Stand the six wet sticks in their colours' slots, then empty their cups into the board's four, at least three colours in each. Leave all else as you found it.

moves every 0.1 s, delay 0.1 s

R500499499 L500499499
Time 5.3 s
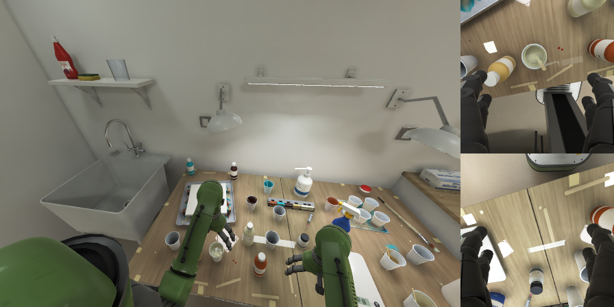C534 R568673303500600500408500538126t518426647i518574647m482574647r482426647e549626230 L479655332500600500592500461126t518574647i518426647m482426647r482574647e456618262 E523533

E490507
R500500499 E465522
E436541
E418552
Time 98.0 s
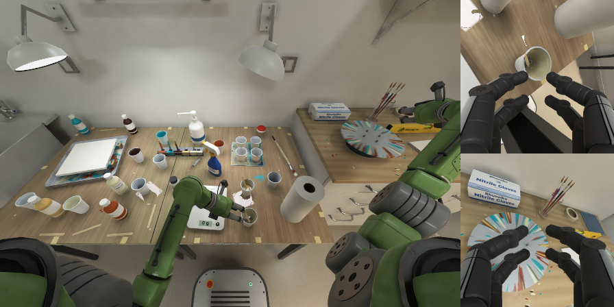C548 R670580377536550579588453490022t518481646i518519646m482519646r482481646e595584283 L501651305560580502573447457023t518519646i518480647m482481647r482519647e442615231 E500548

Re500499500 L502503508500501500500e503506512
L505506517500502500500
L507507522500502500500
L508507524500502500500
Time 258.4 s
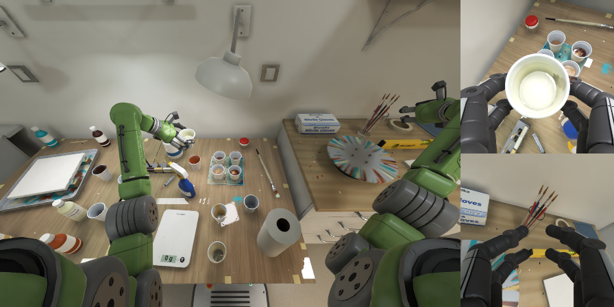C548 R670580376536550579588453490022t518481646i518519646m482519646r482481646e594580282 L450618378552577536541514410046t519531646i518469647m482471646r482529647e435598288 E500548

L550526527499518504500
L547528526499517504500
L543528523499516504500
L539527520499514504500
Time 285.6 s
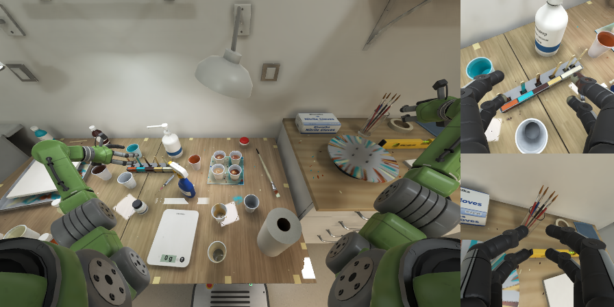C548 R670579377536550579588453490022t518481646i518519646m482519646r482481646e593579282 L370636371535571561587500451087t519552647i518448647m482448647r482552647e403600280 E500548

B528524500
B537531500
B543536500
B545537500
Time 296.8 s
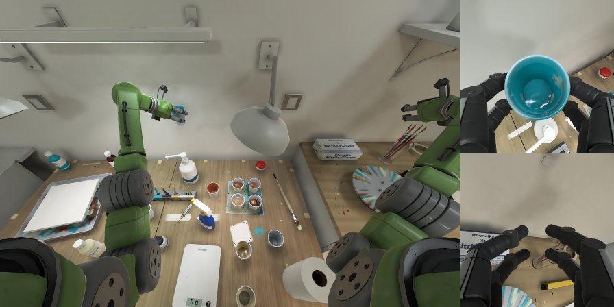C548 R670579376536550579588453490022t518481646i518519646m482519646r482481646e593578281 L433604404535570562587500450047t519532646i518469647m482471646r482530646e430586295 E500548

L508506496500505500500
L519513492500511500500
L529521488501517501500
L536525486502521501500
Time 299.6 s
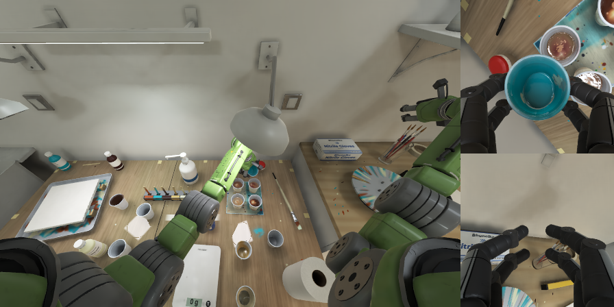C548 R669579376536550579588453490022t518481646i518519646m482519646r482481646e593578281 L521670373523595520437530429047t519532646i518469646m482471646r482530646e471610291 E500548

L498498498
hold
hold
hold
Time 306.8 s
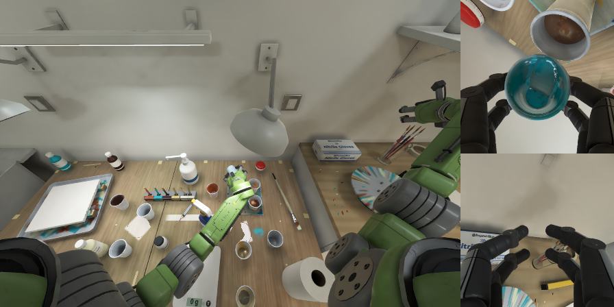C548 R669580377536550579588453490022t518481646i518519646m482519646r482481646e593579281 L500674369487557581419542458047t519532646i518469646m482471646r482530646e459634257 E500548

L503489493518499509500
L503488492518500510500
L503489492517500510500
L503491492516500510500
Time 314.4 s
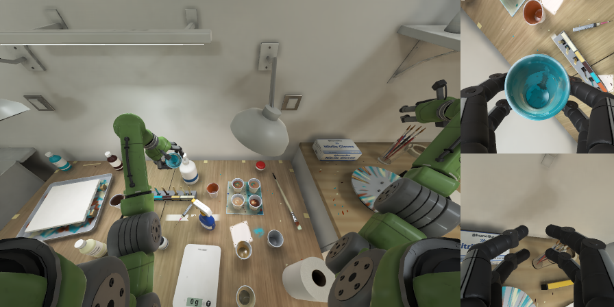C548 R670579377536550579588453490022t518481646i518519646m482519646r482481646e593578281 L430630358519594526435533431047t519532646i518469646m482471646r482530646e436603273 E500548

hold
hold
hold
hold
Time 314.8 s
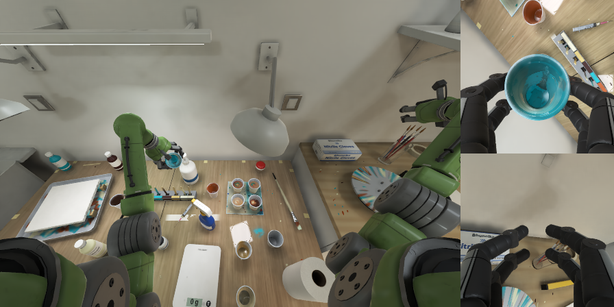C548 R670579377536550579588453490022t518481646i518519646m482519646r482481646e593579281 L430630358519595526435532431047t519532646i518469646m482471646r482530646e436603273 E500548

R499502499e500499501 L499503499e500506502
R499509499e499508500 L499510499e500512502
R498516499e500519501 L499517499e500519502
R498523499e501526501 L499524499e500525501
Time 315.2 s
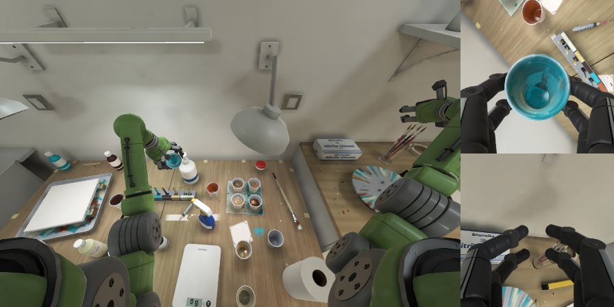C548 R670579377536550579588453490022t518481646i518519646m482519646r482481646e593579281 L430631358519595526435532431047t519532646i518469646m482471646r482530646e436605274 E500548

R499527499e500527501 L499528499e500527500
R499528499e500527500 L499529499e500527500
R499525498e500525500 L499525498e500525500
R499521498e500523501 L499522498e500523501
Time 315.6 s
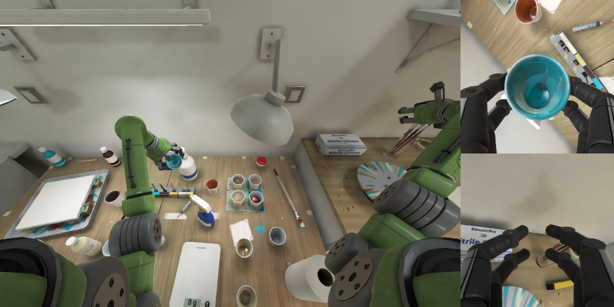C548 R670582377536550579588453490022t518481646i518519646m482519646r482481646e593580281 L430633358519595526435532431047t519532646i518469646m482471646r482530646e436605273 E500548

R499517498e501520501 L499519499e500521502
R498513499e501517502 L499514499e500517503
R498506499 L499507499
hold
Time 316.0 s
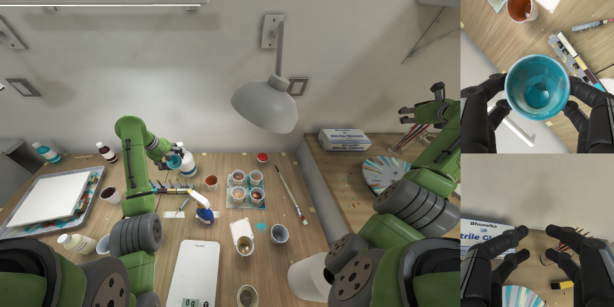C548 R670580377536550579588453490022t518481646i518519646m482519646r482481646e593579281 L430631358519595526435532431047t519532646i518469646m482471646r482530646e436605274 E500548

R499498498
hold
hold
hold
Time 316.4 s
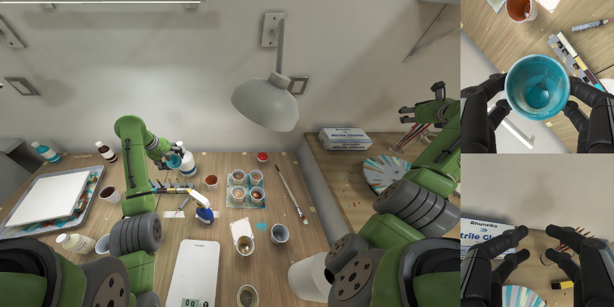C548 R670580377536550579588453490022t518481646i518519646m482519646r482481646e593579281 L430632358519595526435532431047t519532646i518469646m482471646r482530646e436605274 E500548

hold
hold
hold
L493490501498496495500
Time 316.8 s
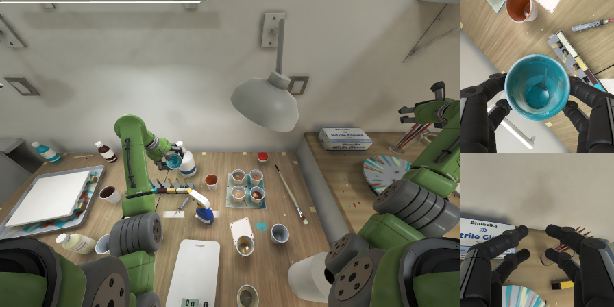C548 R670580377536550579588453490022t518481646i518519646m482519646r482481646e593579281 L430632358519595526435532431047t519532646i518469646m482471646r482530646e436605274 E500548

L486480503495492489500
Re500501501 L482474504494491487500e482475518
L481475504494490486500
L480475505494489485500
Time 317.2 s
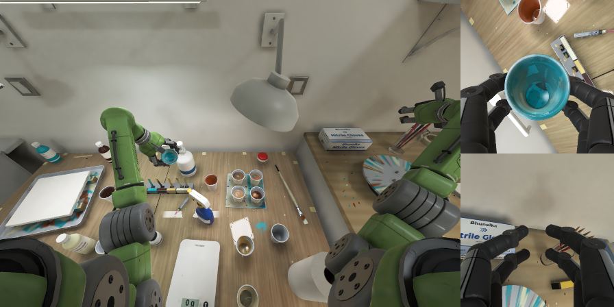C548 R670581377536550579588453490022t518481646i518519646m482519646r482481646e593580281 L424622360533592522451536421047t519532646i518469646m482471646r482530646e429595280 E500548

L479476505493488485500
Re500501501 L479479504493487486500e479478514
L479484504493486487500
L478489505493485487500e479491512
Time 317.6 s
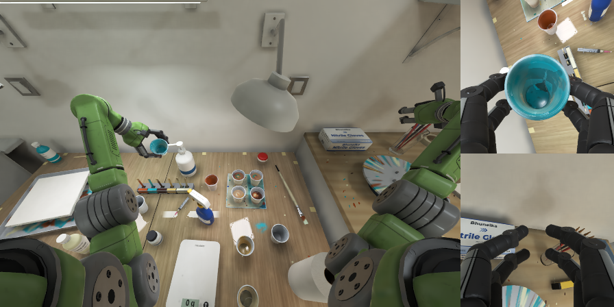C548 R670581376536550579588453490022t518481646i518519646m482519646r482481646e593580281 L417614362547586520472536411047t519532646i518469646m482471646r482530646e421584285 E500548

L477490506494484487500e479496511
L477493506494483487500e480499508
L477494505494483488500e481499505
L476497504493482489500e483501503
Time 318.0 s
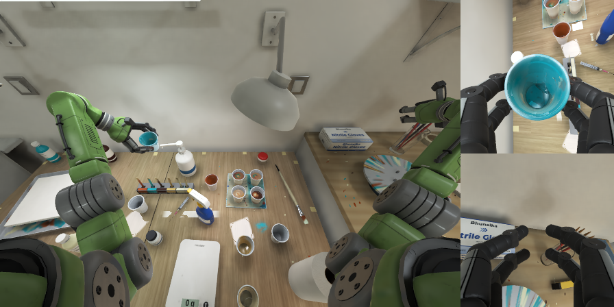C548 R670580376536550579588453490022t518481646i518519646m482519646r482481646e594580281 L408609365558578524501529404047t519532646i518469646m482471646r482530646e412581288 E500548

Re499496500 L475499505493480490500e484503503
L471503507493477490500
L467507508493473490500
L467514508494473492500
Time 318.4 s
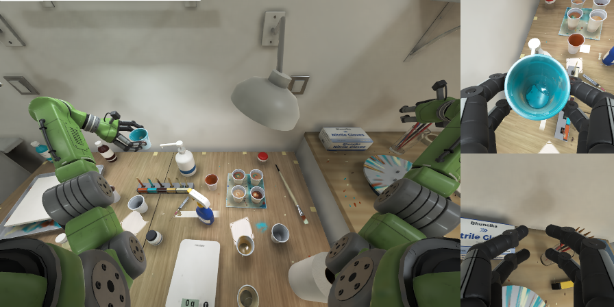C548 R670580376536550579588453490022t518481646i518519646m482519646r482481646e593579281 L397610368560572535535515408047t519532646i518469646m482471646r482530646e405583288 E500548

L469521507495474494500
L473530507496477496500
L477538506497479497500
L481547505498483498500
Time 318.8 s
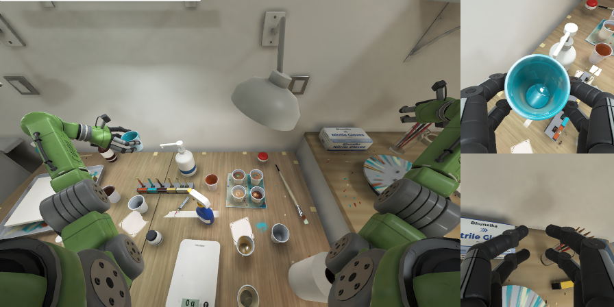C548 R670580376536550579588453490022t518481646i518519646m482519646r482481646e593579281 L384620373552570549566503425047t519532646i518469646m482471646r482530646e403591285 E500548

L484553503499486500500
L486556503499487500500
L488557503499488500500
L489555502500490501500
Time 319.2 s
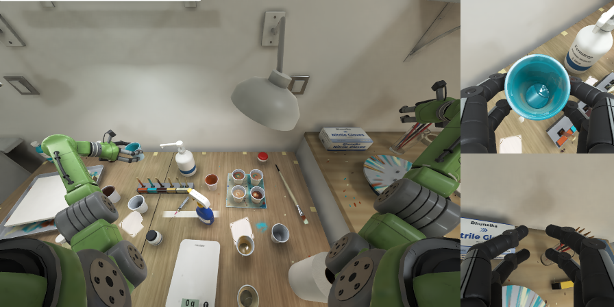C548 R670580376536550579588453490022t518481646i518519646m482519646r482481646e593579281 L376642375542570557581499441047t519532646i518469646m482471646r482530646e403603283 E500548

L490554502500491501500
L494549501500494501500
L498542499
L500531499
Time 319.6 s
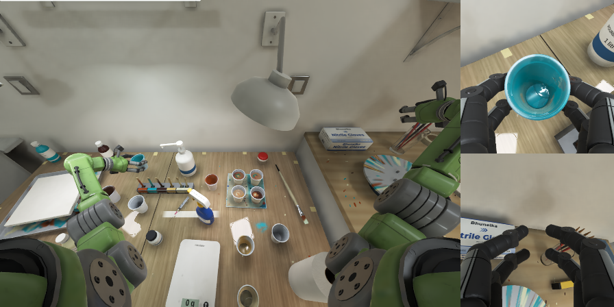C548 R670580376536550579588453490022t518481646i518519646m482519646r482481646e593579281 L373664376536571561587499450047t519532646i518469646m482471646r482530646e403610283 E500548

L500521499
L501515499
L500511499
L500506499
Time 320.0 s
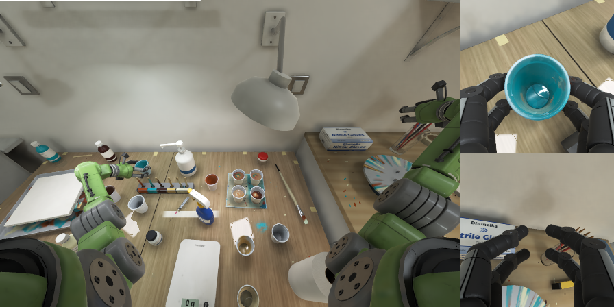C548 R670580376536550579588453490022t518481646i518519646m482519646r482481646e593579281 L373674376535571561587500450047t519532646i518469646m482471646r482530646e403611283 E500548

L500502498500499500500
L500499499
hold
hold
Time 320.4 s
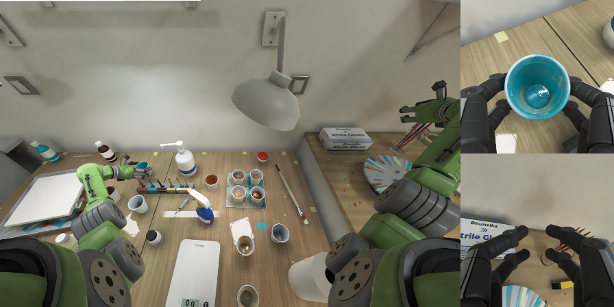C548 R670580376536550579588453490022t518481646i518519646m482519646r482481646e593579281 L373675376535571561587500451047t519532646i518469646m482471646r482530646e403612283 E500548

hold
L501499499
hold
L501499499
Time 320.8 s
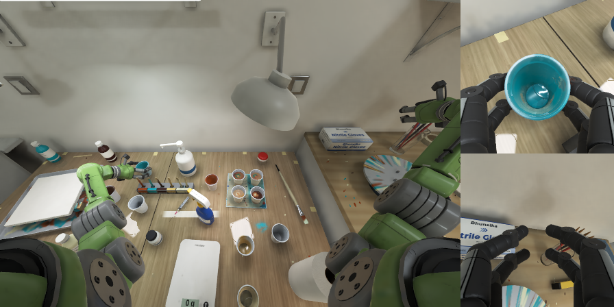C548 R670580376536550579588453490022t518481646i518519646m482519646r482481646e593579281 L373675376535571561587500451047t519532646i518469646m482471646r482530646e403612283 E500548

hold
hold
hold
Lt500499500i500503500m500502500r500498500
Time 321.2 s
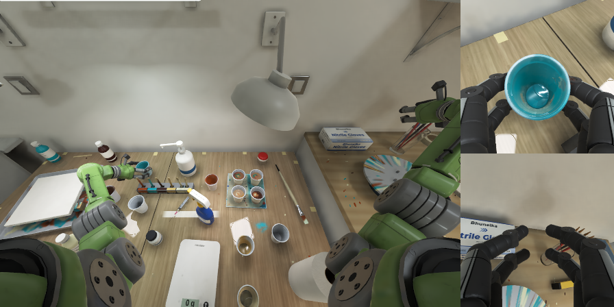C548 R670580376536550579588453490022t518481646i518519646m482519646r482481646e593579281 L373675376535571561587500451047t519532646i518469646m482471646r482530646e403612283 E500548

Lt500501500i500501500m500501500r500499500
Li500499500m500499500r500501500
Lt500502500i500498500m500498500r500502500
Lt500502500i500497500m500497500r500502500
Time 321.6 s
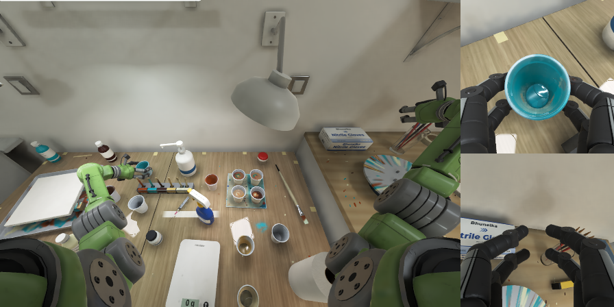C548 R670580376536550579588453490022t518481646i518519646m482519646r482481646e593579281 L373675376535571561587500451049t519533646i518468647m482470646r482531646e403612283 E500548

Lt500503500i500497500m500497500r500503500
Lt500508500i500492500m500490500r500509500
Lt500513500i500487500m500485500r500515500
Lt500514500i500486500m500484500r500516500
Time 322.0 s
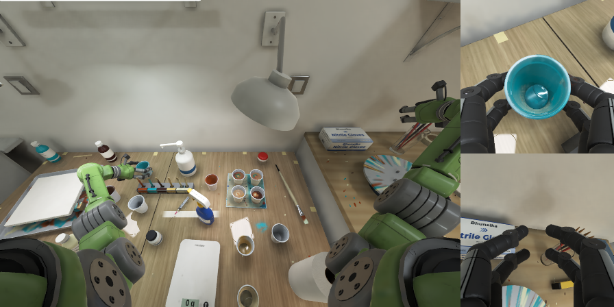C548 R670580376536550579588453490022t518481646i518519646m482519646r482481646e593579281 L373674376535571561587500451065t519541646i518460647m482461647r482539647e403612283 E500548

Lt500509500
Lm500494500
hold
hold
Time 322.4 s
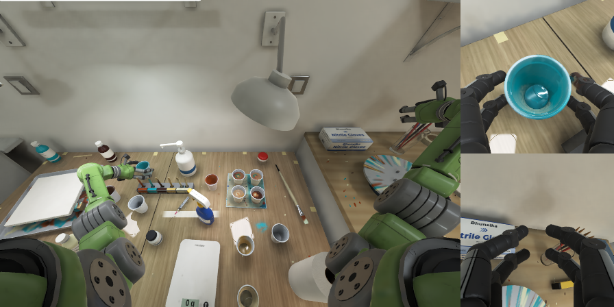C548 R670580376536550579588453490022t518481646i518519646m482519646r482481646e593579281 L373674376535571561587500451083t519549646i518451647m482451647r482549647e403612283 E500548

hold
hold
hold
L500486499
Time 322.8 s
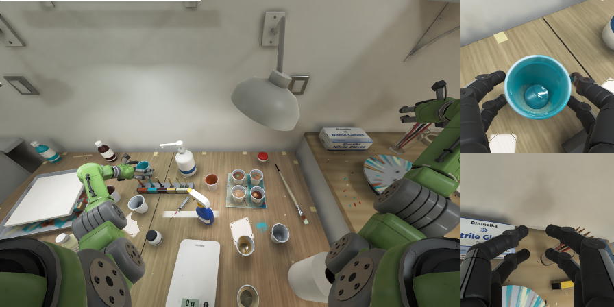C548 R670580376536550579588453490022t518481646i518519646m482519646r482481646e593579281 L373675376535571561587500451083t519550646i518451647m482450647r482550646e403612283 E500548

L500471499
L499457498e503494497
L498449496500501500500
L496442492
